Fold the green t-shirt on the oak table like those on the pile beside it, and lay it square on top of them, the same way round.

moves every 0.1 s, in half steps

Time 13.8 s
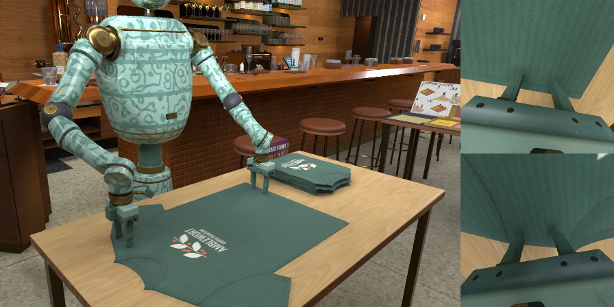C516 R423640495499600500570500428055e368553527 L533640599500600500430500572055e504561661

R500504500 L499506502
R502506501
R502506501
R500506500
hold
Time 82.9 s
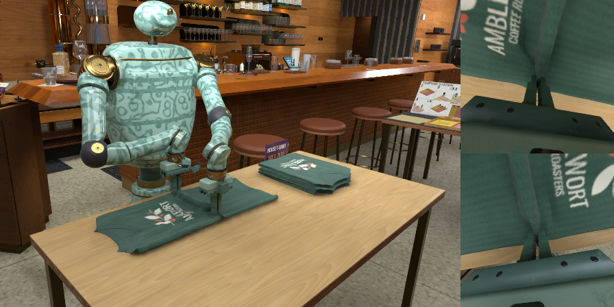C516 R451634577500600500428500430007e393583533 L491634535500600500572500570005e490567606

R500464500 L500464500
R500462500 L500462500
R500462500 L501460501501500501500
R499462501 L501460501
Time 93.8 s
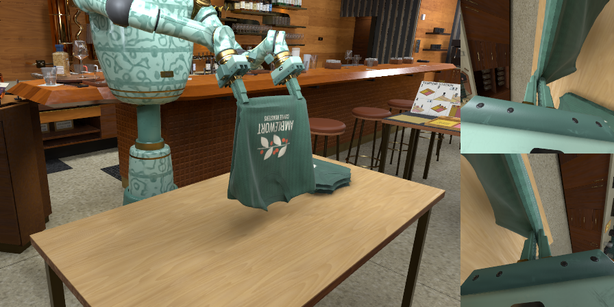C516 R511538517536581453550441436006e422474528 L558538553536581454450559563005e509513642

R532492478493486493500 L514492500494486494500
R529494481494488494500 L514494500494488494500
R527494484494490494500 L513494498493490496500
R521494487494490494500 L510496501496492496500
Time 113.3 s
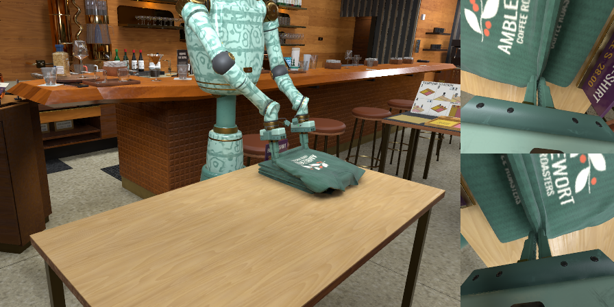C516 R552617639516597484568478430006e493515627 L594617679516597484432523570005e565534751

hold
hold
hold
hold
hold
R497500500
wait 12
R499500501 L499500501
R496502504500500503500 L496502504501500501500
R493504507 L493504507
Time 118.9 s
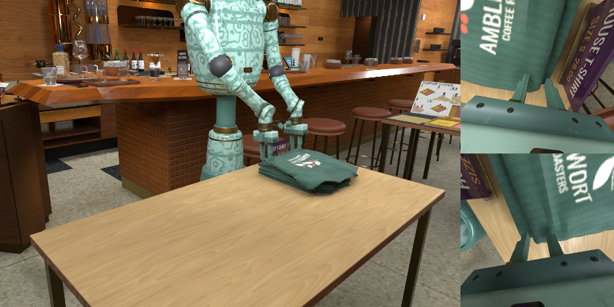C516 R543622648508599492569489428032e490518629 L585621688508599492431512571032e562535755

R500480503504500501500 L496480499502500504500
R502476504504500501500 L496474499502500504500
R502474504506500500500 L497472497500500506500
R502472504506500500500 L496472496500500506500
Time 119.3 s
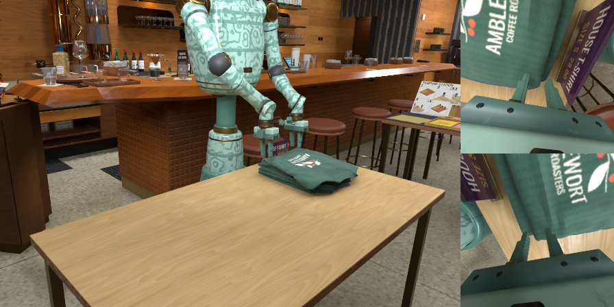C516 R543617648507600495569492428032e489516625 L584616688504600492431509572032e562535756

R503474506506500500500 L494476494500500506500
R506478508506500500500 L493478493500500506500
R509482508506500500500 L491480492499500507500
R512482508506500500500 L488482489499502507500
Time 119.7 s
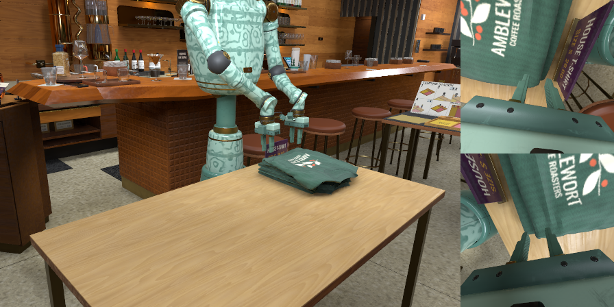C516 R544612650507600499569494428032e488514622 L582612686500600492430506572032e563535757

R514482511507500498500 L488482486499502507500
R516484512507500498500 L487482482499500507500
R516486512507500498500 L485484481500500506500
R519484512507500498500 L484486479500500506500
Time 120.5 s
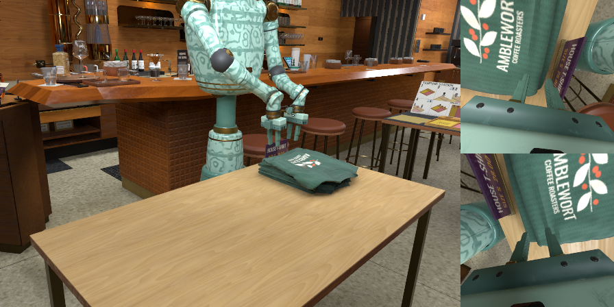C516 R552606655509599508569500428032e492512623 L577606678491599491431500572032e562535751

R512494508 L490492488
hold
hold
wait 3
R499500499
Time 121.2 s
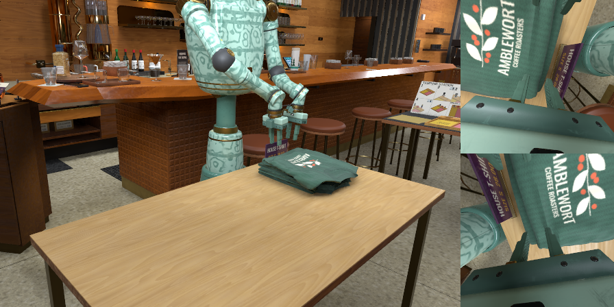C516 R553605656509599509569500428032e493512623 L575605677490599491431500572032e561535750

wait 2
R500500500 L500500500
hold
L500500500
R500510500e492518503 L500510500e510508501
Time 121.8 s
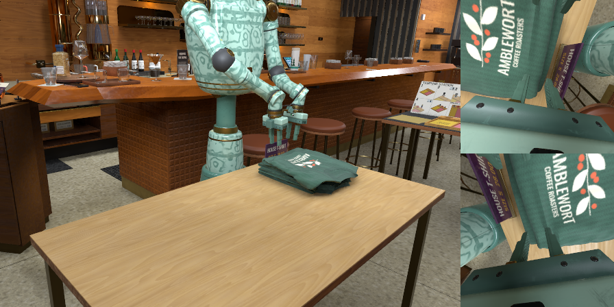C516 R553605655509599509569500428032e492512623 L576605677490599491431500572032e562535750

R499526501e482548510 L500526500e523520505
R499542501e476568516 L499540501e528532505
R500548500e478572517 L500546500e530534504
R500544500e481568517 L500544500e530534504
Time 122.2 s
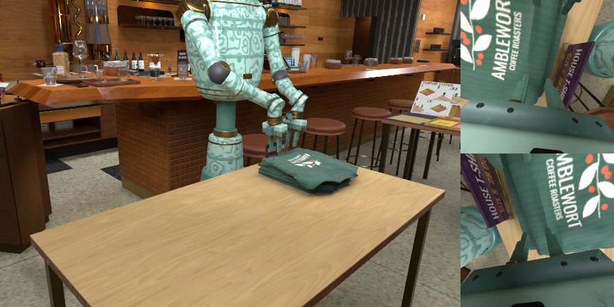C516 R553615655509599510569501428032e489525627 L575614677490599491431500572032e567541751

R499534501e480560512 L501534501e530530504
R499518501e483542512 L500516500e527514504
R500504500e489520509 Le518502501
Re497504506
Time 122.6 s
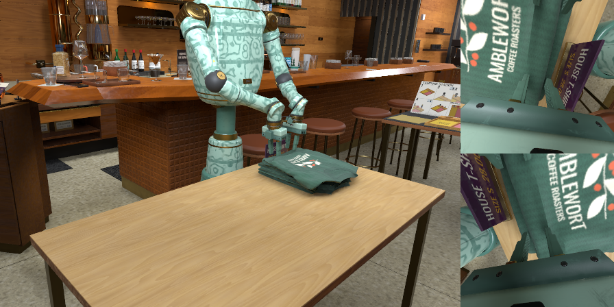C516 R553618655509599509569500428032e485534629 L576617677490599491431500572032e572545751

hold
hold
hold
R500502500500498500528 L501502501501500499528
R500504500499498501500 L503506500
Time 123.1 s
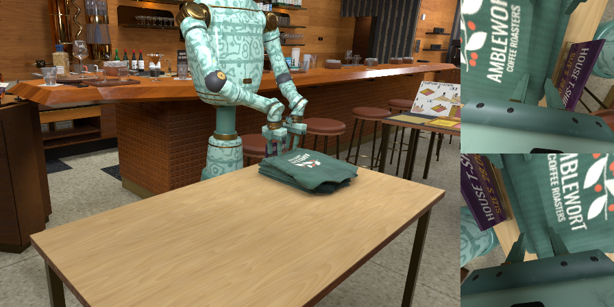C516 R553618655509599509570500428058e485534629 L576618677490599491431499572046e572544751

R501506501 L503508500501500499500
R501508501497500503500 L504508501503500497500
R500508500497500503500 L507508501504500496500
R500508500496500502500 L507508501
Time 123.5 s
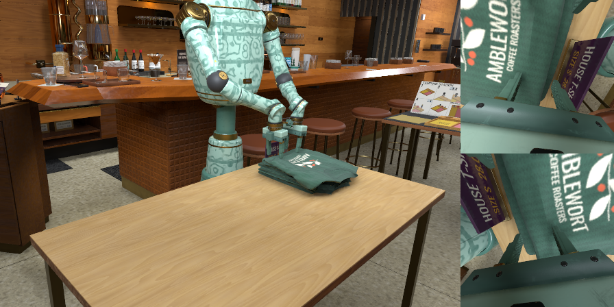C516 R554620655507599508570500428060e487534631 L577619677492599493431499572060e572544750

R501508501496500502500 L506510500501500496500
R503508500497500503500 L504510501501500496500
R503506500497500503500 L504506501503500497500
R501504501 L503504500
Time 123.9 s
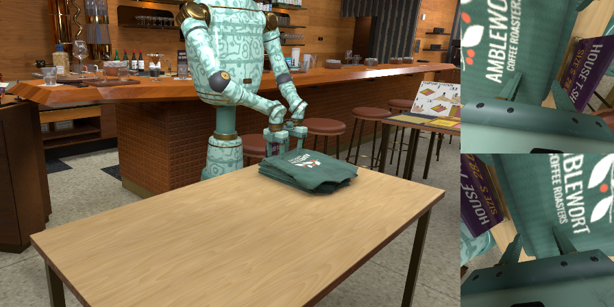C516 R554622656506600505570500428060e489534633 L578621677494600495431500572060e572544748

L501502501501500499500
hold
L499500501
hold
hold
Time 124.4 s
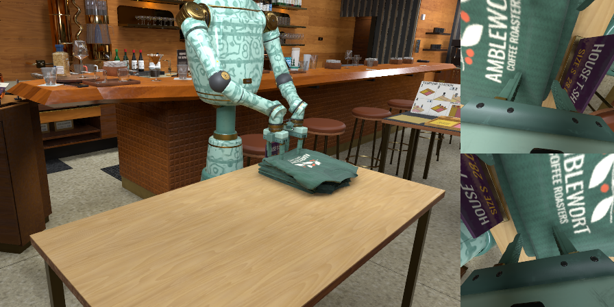C516 R554622656506600505570500428060e489534633 L578621677495600495431500572060e572545748

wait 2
R500502500
L500502500
R500504500 L500504500
R500504500 L500504500
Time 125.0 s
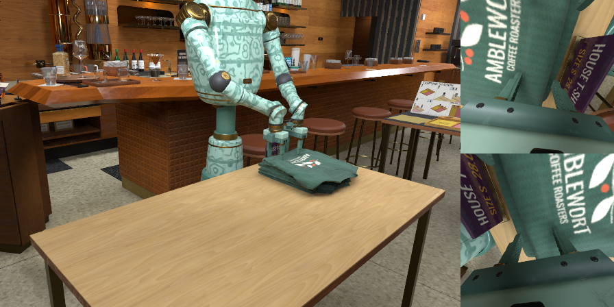C516 R554622655506600505570500428060e489534634 L578622677495600495431500572060e572545748

R499504501 L500504500
R499504501 L499504499
R500504500 L497504500
R500504500 L499504501
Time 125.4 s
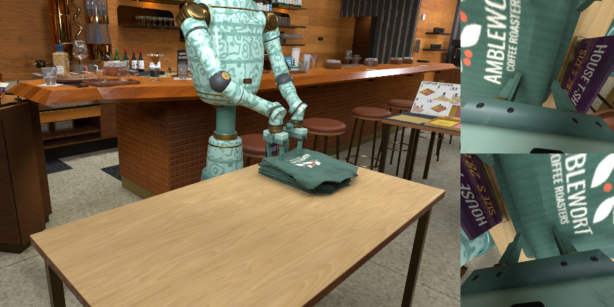C516 R554623655506600505570500428060e490534634 L578623677495600495431500572060e571545747

R500504500 L499506501
R500504500
R500504500 L500504500
R500504503
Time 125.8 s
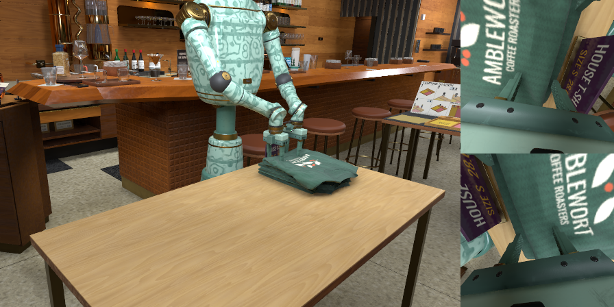C516 R554624655506600505570500428060e490534635 L578624677495600495431500572060e571545747

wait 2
R500502500 L500504500
hold
R500504500
hold
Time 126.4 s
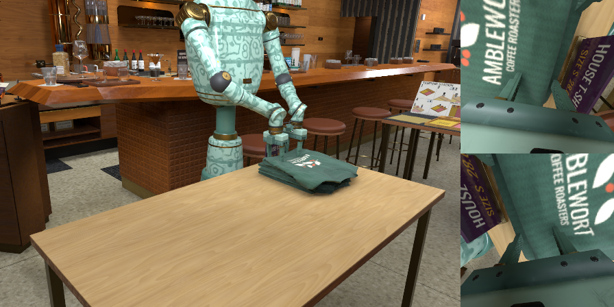C516 R554625656506600505570499428060e490535635 L578624677495600495431501572060e571545747

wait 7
L499504501
R500504500497498497500 L499504501497500497500
R500506500494498494500 L500506500494500494500
R499506501493500493500 L500506500493500493500
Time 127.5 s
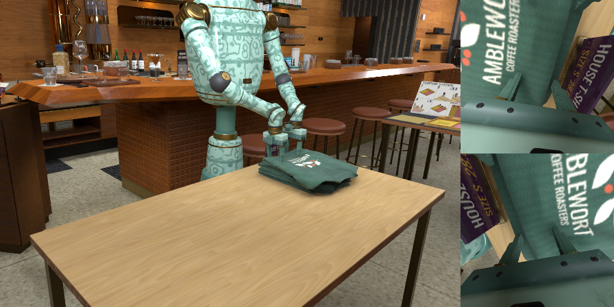C516 R554625656508600502570496429060e489535635 L578624677498600493431504572060e571545748

R499504501493500493500 L500504500493500493500
R500504500493500493500 L500504500493500493500
R500504500493500493500 L500504500493500493500
R500504500493500493500 L500504500493500493500
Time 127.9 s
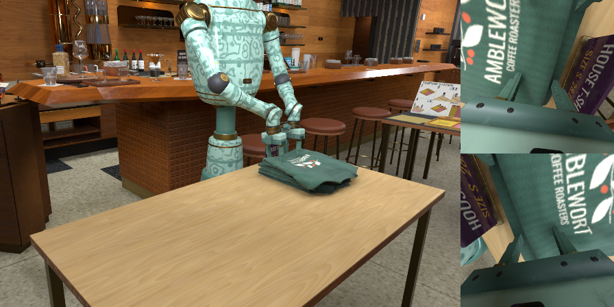C516 R554625656513599496570488429060e488536635 L578625677503599487431512571060e570545751

R499504499494500492500 L500504500491500492500
R499504499493500490500 L500504500491500492500
R499504499491500492500 L500504500493500493500
R500504500 L501502499496500496500
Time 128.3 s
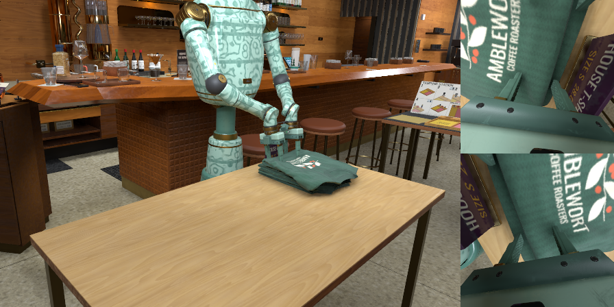C516 R554626656519598491569480430060e485537635 L578625677509598481432520571060e569545754

hold
L500502500
hold
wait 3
R500502500499500499497 L500502500499500501497
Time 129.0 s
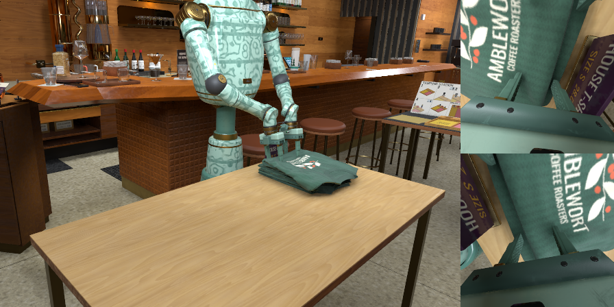C516 R554626656519598490569480430060e485537636 L578626677510598481432520570060e569545755

hold
R500500500500500500497 L501502499500500500497
hold
R501500499500500500497 L501502499499500499497
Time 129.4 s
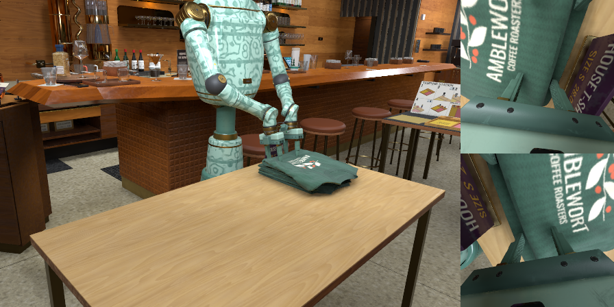C516 R554626656519598490569480430054e485537636 L578626677509598481432520571055e569545755

hold
R501500501500500500497 L501502499499500499497
hold
R500500500501500499497 L501502499500500500497
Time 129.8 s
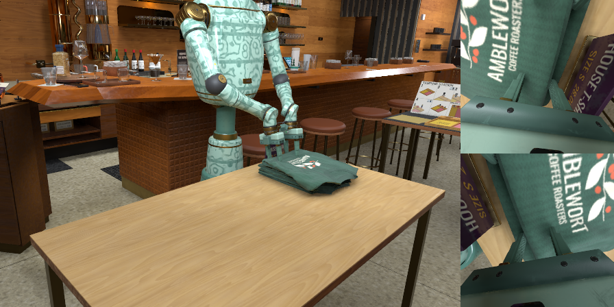C516 R554626656519598490569479430048e485537636 L578626677509598481432521570050e569545755

R501502499
R501504499500500500497 L501502499499500499497
L501504499
R500502500499500499497 L500504500500500500497
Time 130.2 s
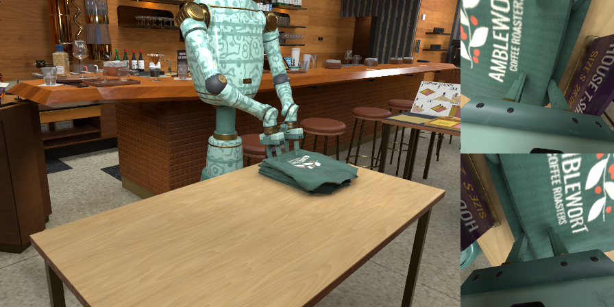C516 R554626656519598491569480430043e485537636 L578626677510598480432521570045e569545755

R500502500 L500502500
R500502500500500500497 L500502500500500500497
R500504500
R500504500500500500497 L500504500499500501497
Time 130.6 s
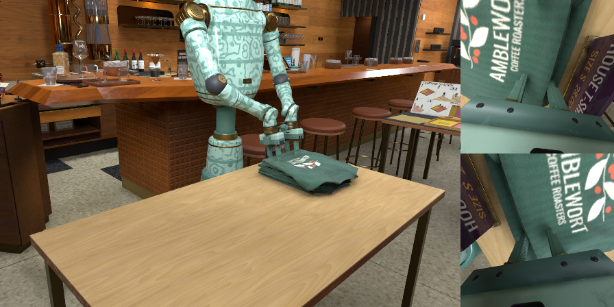C516 R554626656519598490569479430037e485537636 L578626677510598481432521570039e569545754

hold
R500502500500500500497 L499504501500500500497
hold
R500504500500500500497 L499504501501500501497
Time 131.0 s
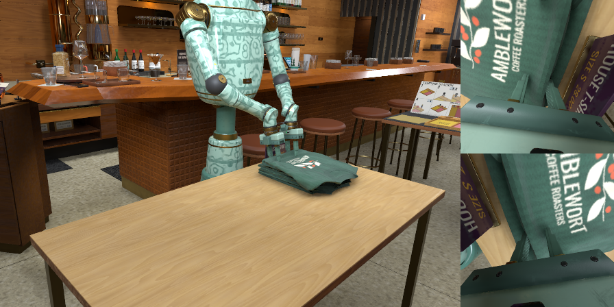C516 R554626656519598490569479430032e485537636 L578626677510597480432521570035e569545755

hold
R500502500501500499497 L497504503501500501497
hold
R500504500500502500497 L497504503501500501497
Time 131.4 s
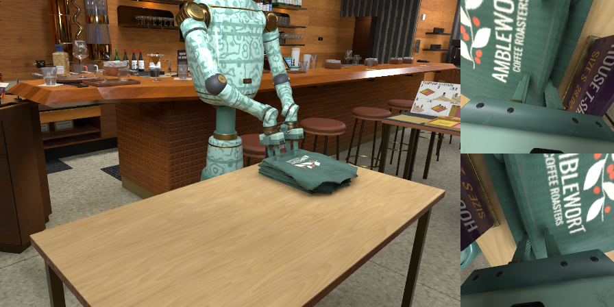C516 R554626655520598490569479430027e485537636 L578626677510597480432521570030e569545754

L497506503
R499504501500500500497 L497506503501500501497
hold
R499504501501500501497 L496506504501500501497
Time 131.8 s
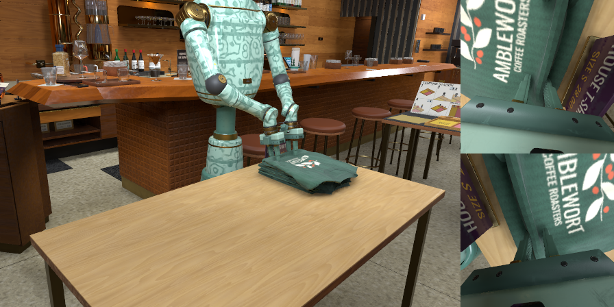C516 R555626655520597489569478430022e485537636 L578625676510597480432522570026e569545754

hold
R499504501503500500497
L496506504
R497504503501500501497
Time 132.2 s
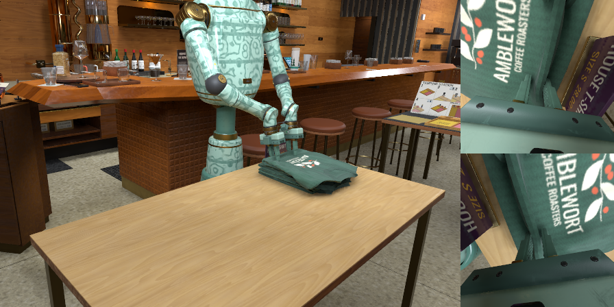C516 R555626655520597490569479430019e485537636 L578625676510597480432522570025e569545755

hold
L496506504
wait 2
L496506504501500501497
R496504502 L497506506501500501508
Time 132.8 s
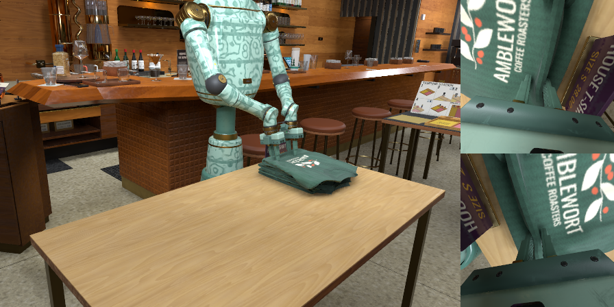C516 R555626655520597490569479431017e485537636 L578625676511597480432522570024e569545755

hold
R497506503500500500497 L497506503502500504508
R497504503500500500496
R496504502501502501508
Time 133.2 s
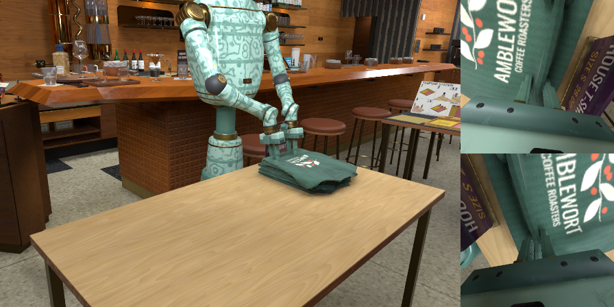C516 R555625656520597489569478431014e485537636 L578625676510597479432522570023e569545755

R497506500501502501497 L497506506
R497506500501500501500 L497506506
R496504502
hold
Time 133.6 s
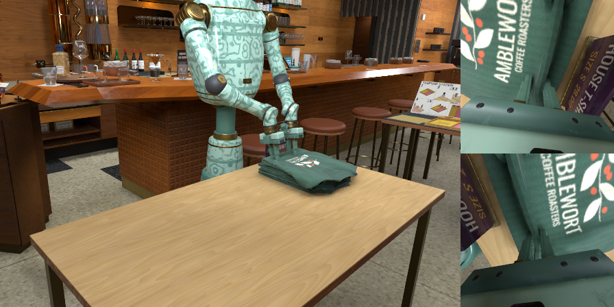C516 R555625655520597490568478430013e485537635 L578625677510597479432522570023e569545755

hold
L499504504
hold
L499506504503498500508
hold
L497506503501500501500
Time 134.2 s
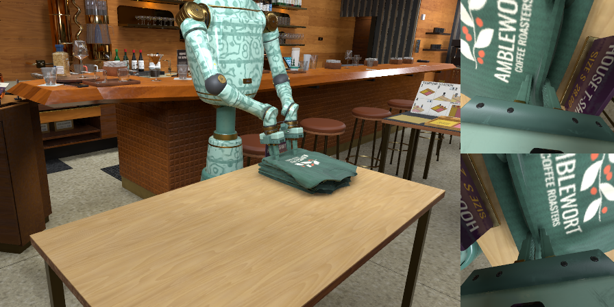C516 R555625655520597490568478430013e485537635 L578625677510597480432522570022e569545755

hold
hold
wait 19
R497506500501500501495 L499506504501500501492
hold
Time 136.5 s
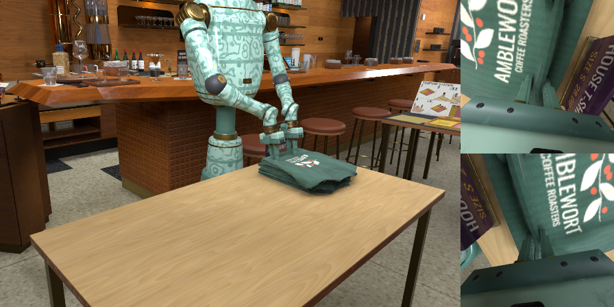C516 R555625655520597490568478430010e485537635 L578625677510597480432522570022e569545755

R496506502501500501497
L499508504501500501493
R496508502501500501497
R496506502 L499508507503500503496
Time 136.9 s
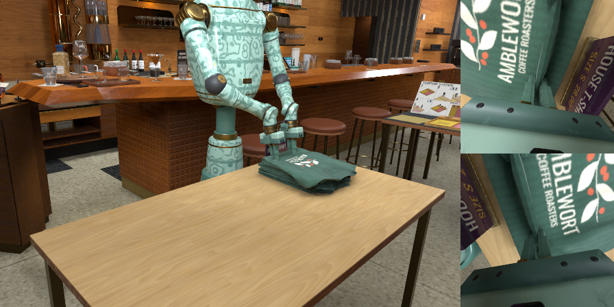C516 R555625655520597490569478431006e485537635 L578624676510597479432522570011e569545755

R499500499 L500502506
R500494494501502501500 L502496504501500501497
R504486490 L504488501501500501500
R507478487501502501500 L508478497
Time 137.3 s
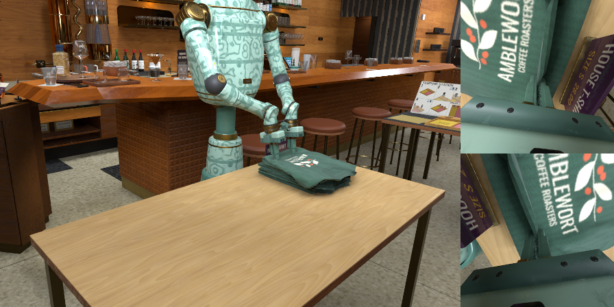C516 R555623654520598490568479430006e485537634 L578623677509598480432521570005e570545756

R510472484 L513472493
R514470483499500499500 L514470491499500499497
R515468481496500496500 L514468488496500496500
R515468481496500496500 L517468485497500494500
